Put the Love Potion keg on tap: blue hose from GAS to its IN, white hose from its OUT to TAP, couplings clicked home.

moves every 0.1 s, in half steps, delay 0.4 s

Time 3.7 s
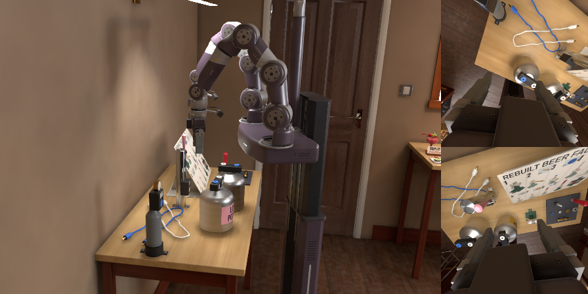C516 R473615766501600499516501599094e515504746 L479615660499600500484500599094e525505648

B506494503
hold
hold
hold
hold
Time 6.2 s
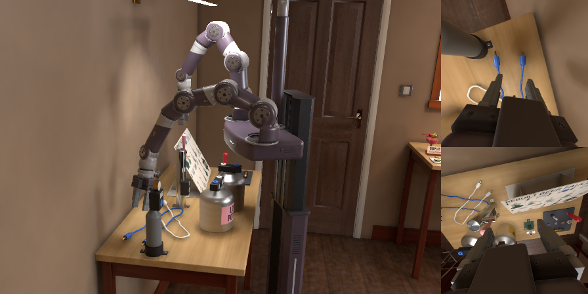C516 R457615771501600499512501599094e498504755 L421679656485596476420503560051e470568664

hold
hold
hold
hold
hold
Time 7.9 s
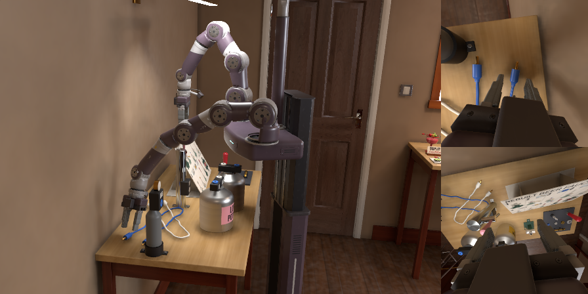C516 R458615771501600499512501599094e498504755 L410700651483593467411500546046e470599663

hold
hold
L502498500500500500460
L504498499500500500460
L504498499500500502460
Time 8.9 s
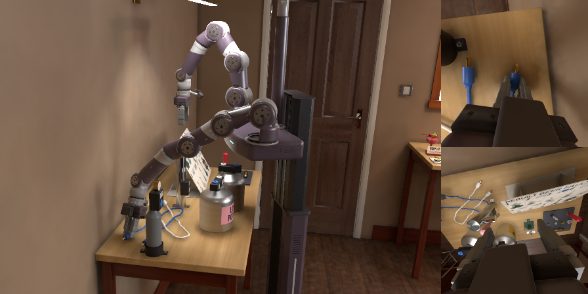C516 R458615771501600499512501599094e498504755 L409708650482593467411499546019e474612662

L500478502
L501456504
L510426506500500498500
L522404507501502496500
L539390508502500489500
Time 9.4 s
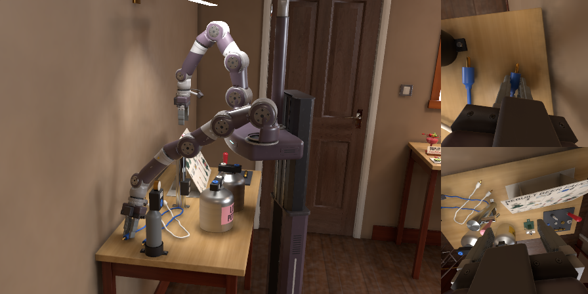C516 R458615771501600499512501599094e498504755 L409708650482593467411500546019e474612662

L552390505503500485500
L560390503503500485500
L564392502505498485500
L562392505505496485500
L561392505505496485500
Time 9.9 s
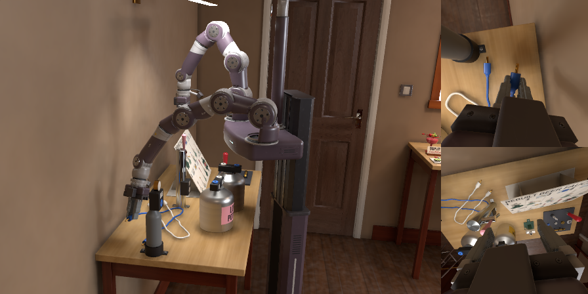C516 R457615771501600499512501599094e498504755 L413688652484593468412501547019e469584664

L556390504506498489500
L552388503507498494500
L542386503508498500500
Re500502500 L532384505510498506500e557400488
L522380505511500512500
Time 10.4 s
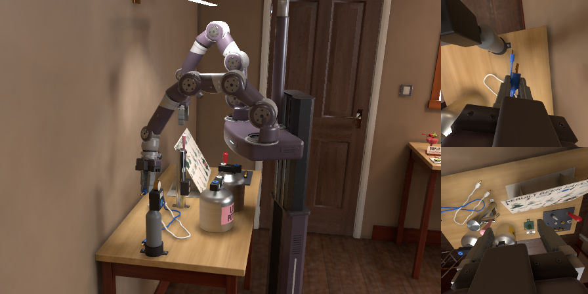C516 R458615771501600499512501599094e498504755 L431657654496596472412510546019e475551663

L511380506512502518500
L501384506513504522500
L495386507513504524500
L491390506513502524500
L489394505513502524500
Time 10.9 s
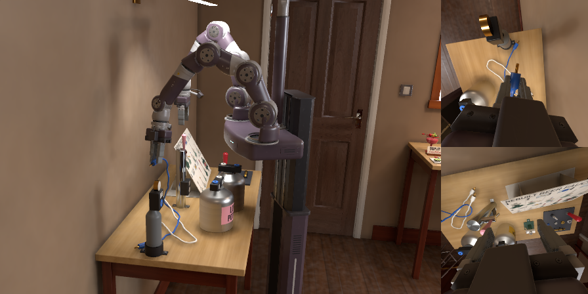C516 R458615771501600499512501599094e498504755 L439626655489597480412499547019e491523660

L489398505513504520500
L491402504512502518500
L491404504516502517500
L491404506518502517500
L491404506520502516500
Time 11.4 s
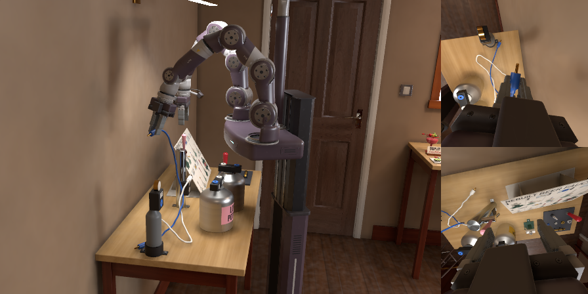C516 R458615771501600499512501599094e498504755 L437597657467594492416474548019e512507655

L493404506524504517500
L493402506527506521500
L493406506527506523500
L493424504523506522500
L497444503516506517500
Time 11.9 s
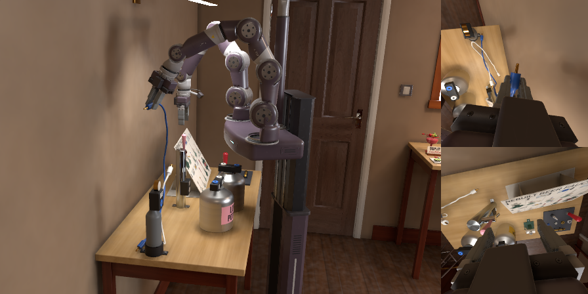C516 R458615771501600499512501599094e498504755 L434571659452587507423454544019e526500652

L498468500508504510500
hold
hold
hold
hold
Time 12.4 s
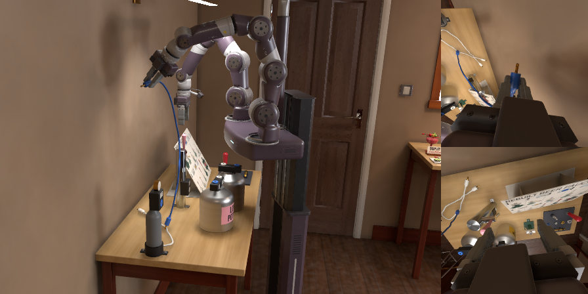C516 R458615771501600499512501599094e498504755 L433551660438574526436433537019e535498650

L504500499502500500500
hold
hold
hold
hold
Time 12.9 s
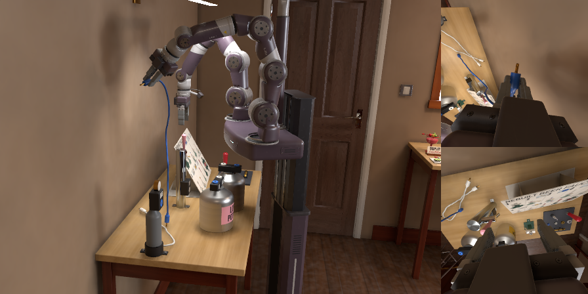C516 R458615771501600499512501599094e498504755 L432550660438573527436432537019e536498650

hold
hold
hold
hold
hold
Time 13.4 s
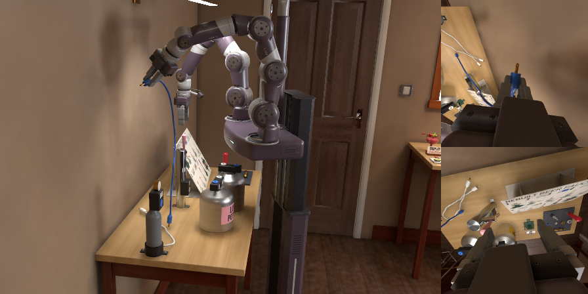C516 R458615771501600499512501599094e498504755 L432550660438573527436432537019e536498650

hold
hold
hold
hold
hold
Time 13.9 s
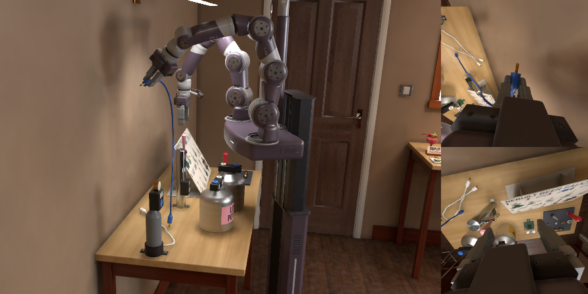C516 R458615771501600499512501599094e498504755 L432550660438573527436432537019e536498650

hold
L506506482493508504500
L508516463486518509500
Re500502500 L515530435472528514500e501492494
L522542413460538515500e496490491
L530558405455542512500
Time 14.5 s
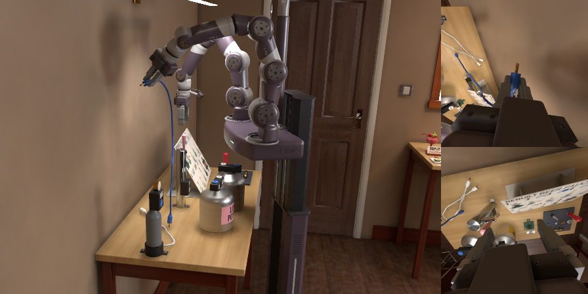C516 R458615771501600499512501599094e498504755 L432550660438573527436432537019e536498650

L536572404456542506500
L544584413461536498500
L551592425467528491500
L558598438472522484500
L565604449471522480500
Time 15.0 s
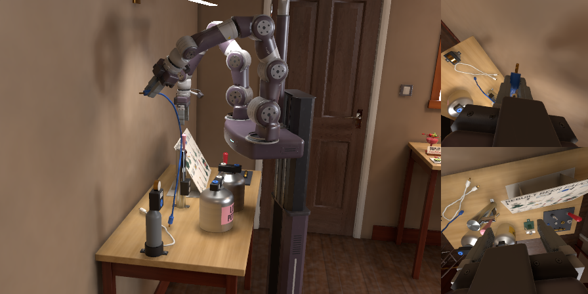C516 R458615771501600499512501599094e497504755 L437560643437574525459442570019e535498648

L567608459468526476500
L568608465464532475500
L569610471463538473500
L568610475467544470500
L568612481473548469500
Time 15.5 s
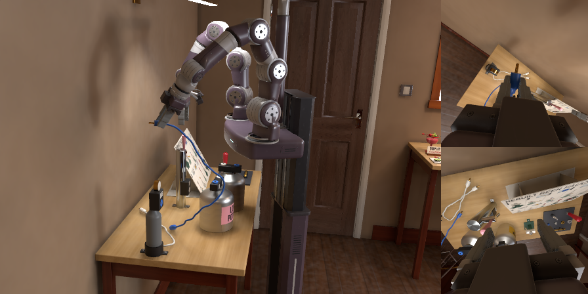C516 R458615771501600499512501599094e498504755 L450586624450585517478469593019e530501643

L564614486481548467500
L559614491486548462500
L552614495488546455500
L537606500481542453500
L521592504470536457500
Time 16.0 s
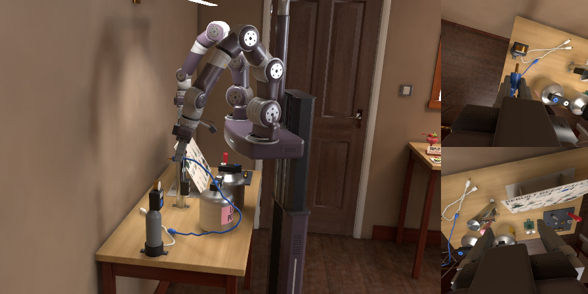C516 R458615771501600499512501599094e498504755 L468616616476597503512499599019e519507637

L501570504458528476500e430570546
Re504502499 L487552505451520499500e458560562
L473538508452512523500
L465528510458504544500
L462522512474496561500
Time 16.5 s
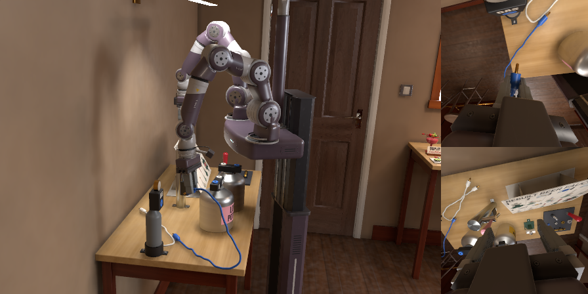C516 R458615771501600499512500599094e498504755 L478643615512599494547500588019e495526632

Re498498500 L462518514493490569500e588544526
Re498498500 L468512515506484566500e565532508
L472510514515482558500e528518498
L476506513518486545500e505510493
L484504512517490533500e500508492
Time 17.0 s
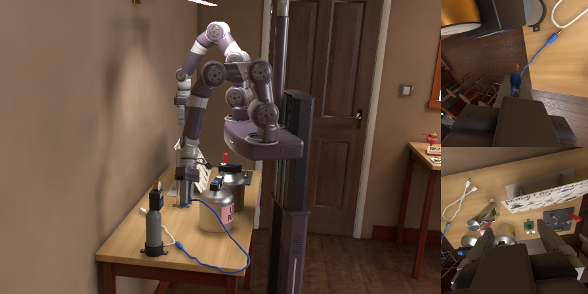C516 R458615771501600499512501599094e498504754 L471656617493588453548544576019e499541647

L493502508510494518500e501504496
L498500502e500502500
Le498500498
hold
hold
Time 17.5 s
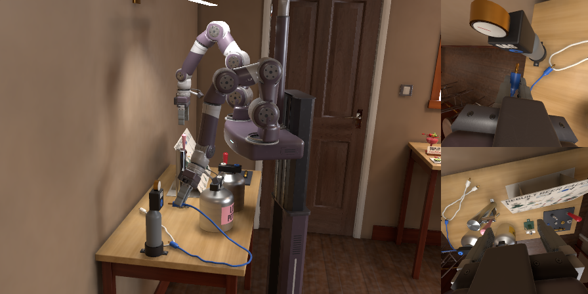C516 R458615771501600499512501599094e497504755 L465659620459581458514551585019e506546647

hold
hold
hold
L502498502
hold
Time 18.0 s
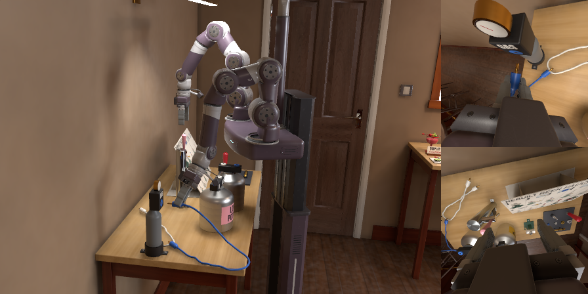C516 R458615771501600499512501599094e497504755 L464659620457580459512550586019e506546647

hold
hold
hold
L495498495
L490496490500502500500e492498493
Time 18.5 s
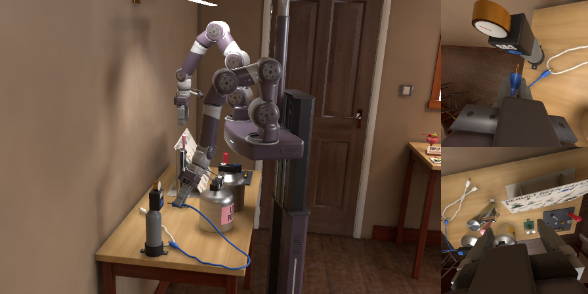C516 R458615771501600499512501599094e497504755 L464659621457580459512550586019e506546647

Re498500500 L490496490e486496491
L490496494e487496495
Re500502500 L489496498e485498497
L490498500e486498501
Re500502500 L490500502e484500500
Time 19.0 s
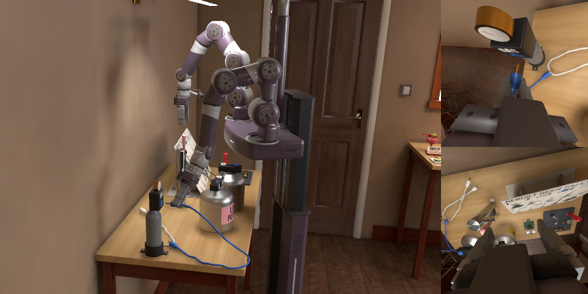C516 R458615771501600499512501599094e497503755 L463659619456580460513550586019e505546646

L490498502e486500501
L488498503e490500502
L490498502e494500501
L494498501e496500501
Le498500500
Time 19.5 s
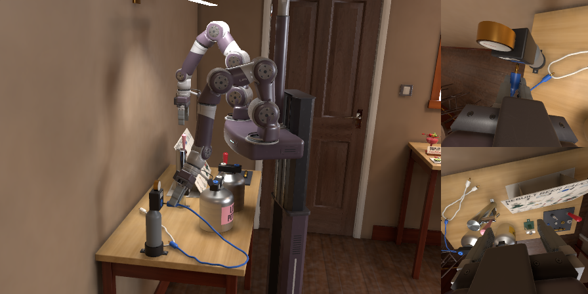C516 R458615771501600499512501599094e497504755 L460659619457580459513550586019e501545645

hold
hold
L492500502
L486500503
L480500502
L474500504
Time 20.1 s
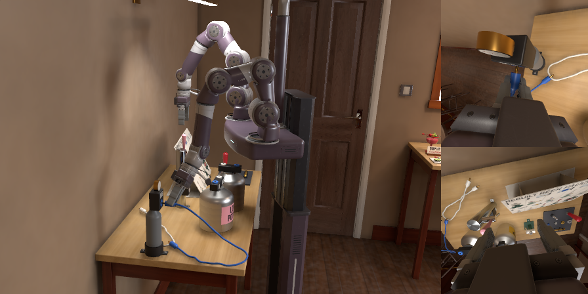C516 R458615771501600499512501599094e497503755 L458658619457580459512550586019e499545646

L474500504
L472500504
L468500503
L466500503
L466500503
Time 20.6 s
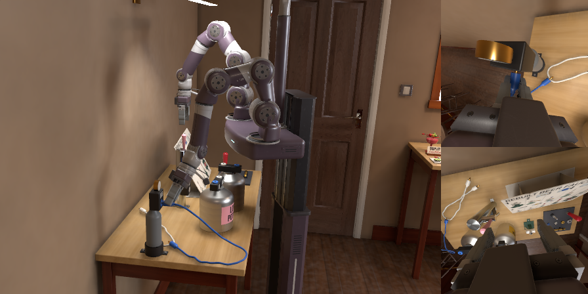C516 R458615771501600499512501599094e497503755 L456658620457580459512550586019e498546646

hold
hold
hold
hold
hold
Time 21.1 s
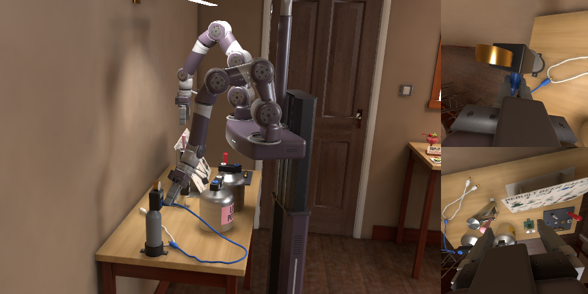C516 R459615771500600499512501599094e497504755 L455658620458581459512550586019e496546647

hold
L490500500
L506500499
L508500498
L508500500
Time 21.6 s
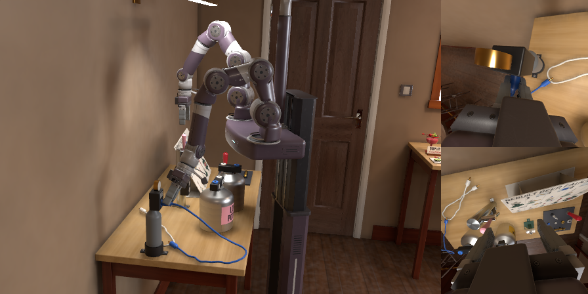C516 R459615771500600499512501599094e497504755 L454658620458581459512550586019e496546647

hold
hold
hold
L504500501500500500523
L502496502
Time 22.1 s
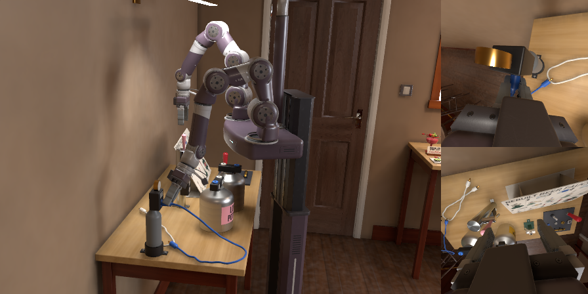C516 R457615771501600499512501599094e497503755 L454658620457580459512550586019e498546646

L508482507
L518468515
L523464522500496498500
L527466529501490496500
L537478545503474485500
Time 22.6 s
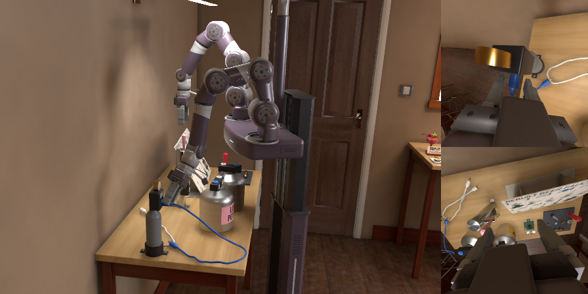C516 R458615771501600499512501599094e497503755 L454658620457580459512550586042e498546646

L546496562509458474504
L547526574519452467500
L539554577531456465500
L528578570541468471500
L515596558547484481500
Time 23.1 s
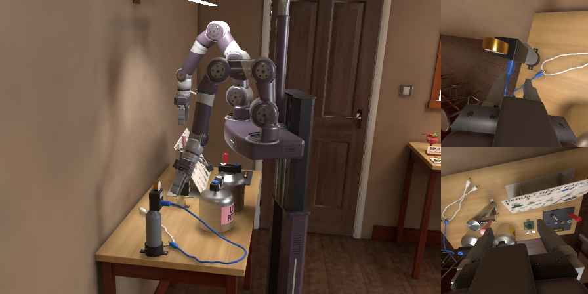C516 R458615771501600499512500599094e497503755 L462650629469584456504548588042e500536653

L504610538549504498500
L496614519547520510500
L495594497537528519500
L492570481528530525500
L489556476522528528500
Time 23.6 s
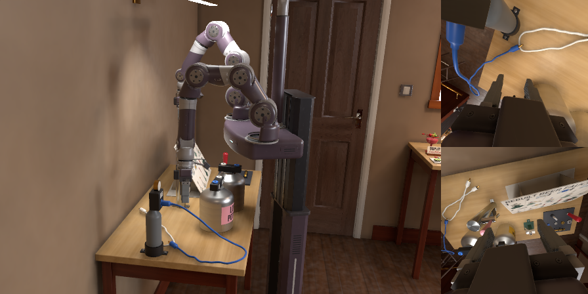C516 R457615771501600499512501599094e497503755 L468669648501598482488518598046e481542659

L490538474515522530500e556558455
L491522467507518531500e529534457
Re505502497 L489514459501514531500e520528459
Re500498500 L489512459500512529500e520528461
Re498496500 L491508461498512527500e521526463
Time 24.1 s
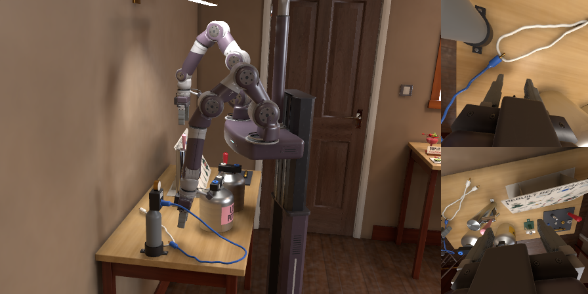C516 R458615771501600499512501599094e497503755 L466691645482598512512491599046e493567643

L493504460493510526500e516520470
Re502500500 L498500472494504518500e512512481
hold
L500498498498500502500
hold
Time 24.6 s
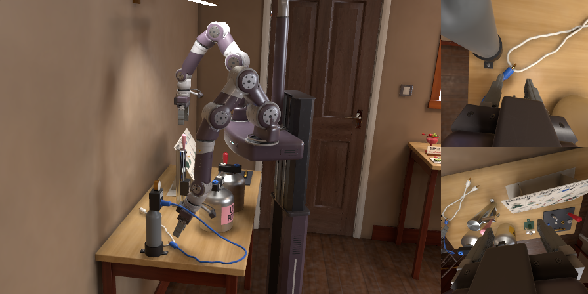C516 R458615771501600499512501599094e498504755 L463695635458589516527496596046e499575632

L502500502
Re500498500 L497518503e488518501
Re500496500 L488542503498500500500e475542497
Re498496500 L488554503e473552498
Re498496500 L490552502e482550500
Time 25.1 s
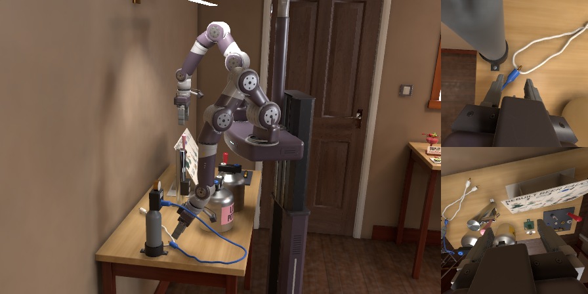C516 R458615771501600499512501599094e498504754 L462695632453587514528500596046e501577630

L494536501
L498520502
L502508502
hold
hold
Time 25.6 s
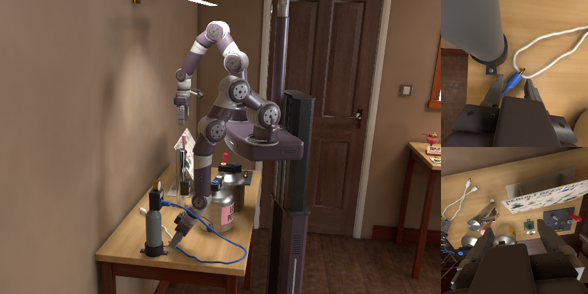C516 R457615771501600499512501599094e498504755 L459707633453587513528500596046e496587629

L502498500500500500460
L502498500500500500460
L502500500500498500470
hold
L502500500500500500500
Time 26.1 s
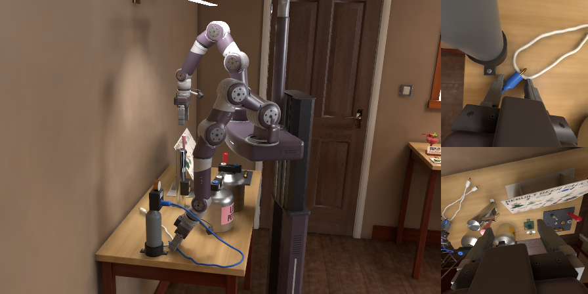C516 R458615771501600499512501599094e498504755 L459708633453587513528501596044e495590630

hold
hold
hold
hold
hold
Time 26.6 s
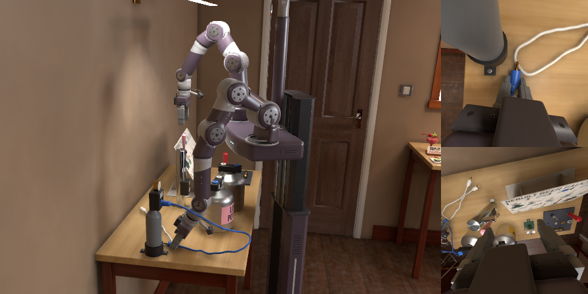C516 R458615771501600499512501599094e497504755 L459708633453587513527501596019e495590630

hold
hold
hold
hold
hold
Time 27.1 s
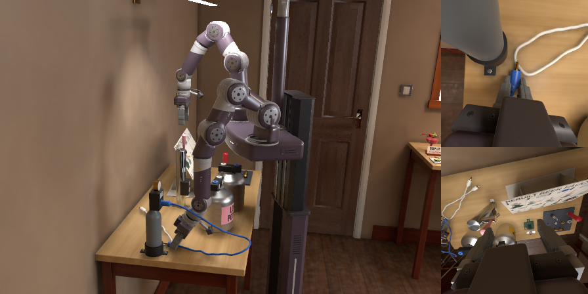C516 R458615771501600499512501599094e497504755 L459708633453587513527501596019e495590630

hold
hold
hold
hold
hold
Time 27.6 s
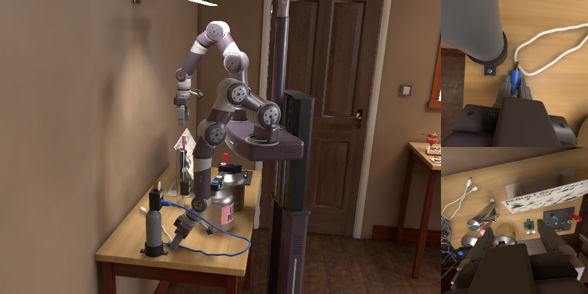C516 R458615771501600499512501599094e498504755 L459708633453587513527501596019e495590630

hold
hold
hold
L508482510508494498500
L516462525516486497500
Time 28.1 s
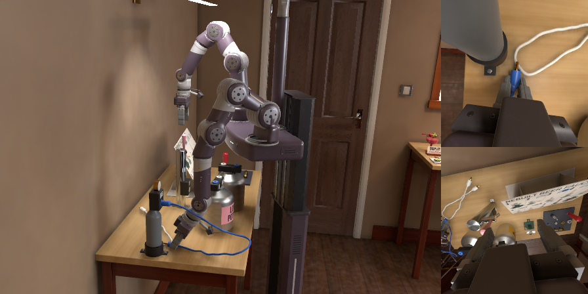C516 R458615771501600499512501599094e498504755 L459708633453587513527501596019e495590630

L524438544529474492500
L532420561542462487500
L533408566549458481500
L533406566552458476500
L532406563551458470500
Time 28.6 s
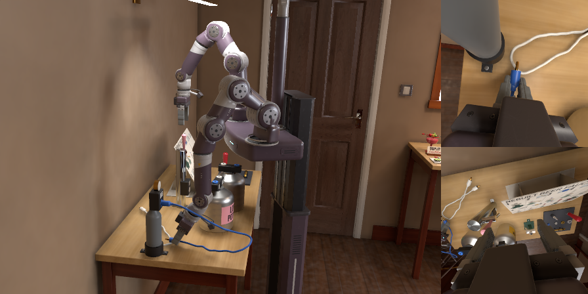C516 R457615771501600499512500599094e498504755 L461703636454587516520492598019e495586630

L531406557550458467500
L529408549549460463500
L528408543546462459500
L529408539543464454500
L530412534542468450500
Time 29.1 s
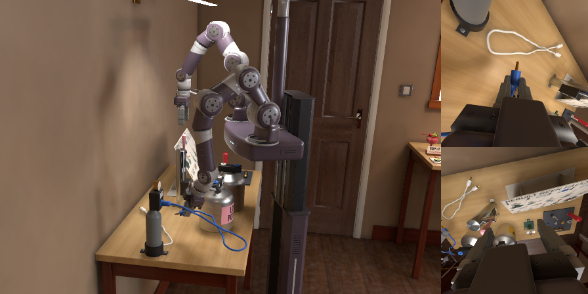C516 R458615771501600499512501599094e497504755 L469678653461584537475452584019e491563631

L536416533542472448500
L544422533541474444500
L553432536540478440500
L560444540538484440500
L562460540536488439500
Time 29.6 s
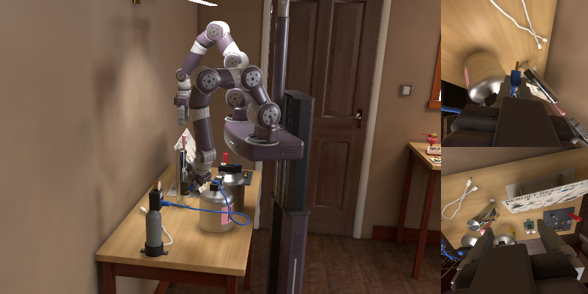C516 R458615771501600499512501599094e497504755 L477654664478577559430445546019e488543629

L557472537530490442500
L544486525523494454500
L529494512514496468500
L515498505507498484500
hold
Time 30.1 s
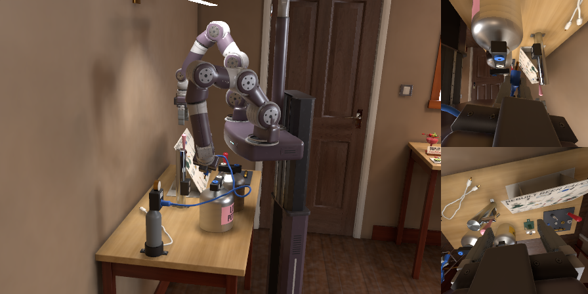C516 R458615771501600499512501599094e498504755 L491640674504558582403482518019e485537625

hold
hold
hold
hold
hold
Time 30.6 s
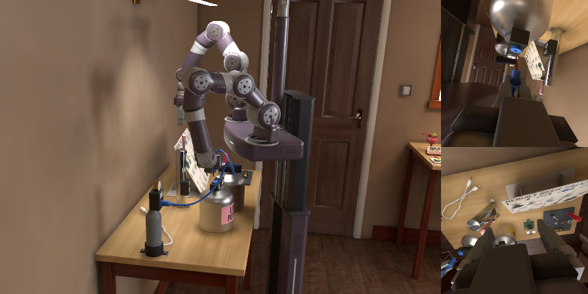C516 R458615771501600499512501599094e498504755 L496638677512548587401500514019e481543623

hold
hold
L502498500500500498500
hold
hold
